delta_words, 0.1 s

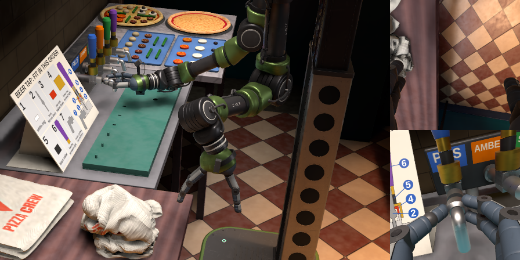R -264 910 1922, -98 9 19, 20 11 97, 16, tips 0 -17 144, 12 17 146, -12 17 147. L 89 883 1180, -12 98 -15, 99 10 -13, 126, tips 0 75 145, 12 -74 147, -12 -74 147. Base. Camera 994, 3 50 87, 100 -6 0

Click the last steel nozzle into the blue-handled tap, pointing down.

R left 14 away 2 close 15t500528485i500476489m500474488 L right 0 tipaway 0 B500500500
